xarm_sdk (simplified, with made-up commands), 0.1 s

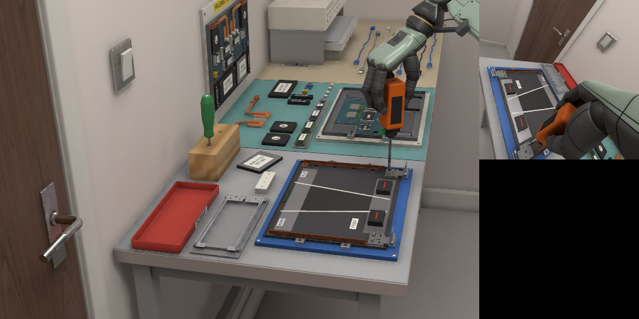R 367 -221 179, 1 0 -100, 98 18 1, 35, tips 21 29 148, 31 83 149, 9 83 150, -14 52 67. Base. Camera 883 1237 753, -11 -90 -42, -99 14 -5
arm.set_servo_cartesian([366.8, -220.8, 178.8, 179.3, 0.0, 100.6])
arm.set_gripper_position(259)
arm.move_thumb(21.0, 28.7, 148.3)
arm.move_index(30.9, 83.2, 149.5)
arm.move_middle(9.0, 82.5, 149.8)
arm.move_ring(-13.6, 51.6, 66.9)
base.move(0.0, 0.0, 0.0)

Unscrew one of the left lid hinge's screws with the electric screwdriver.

arm.set_servo_cartesian([366.8, -220.9, 190.7, 179.2, 0.0, 100.6])
arm.set_gripper_position(151)
arm.move_thumb(25.6, 75.0, 128.8)
arm.move_index(28.3, 59.9, 141.9)
arm.move_middle(7.2, 58.6, 139.9)
arm.move_ring(-13.5, 51.6, 66.8)
base.move(-0.2, 0.0, 0.0)
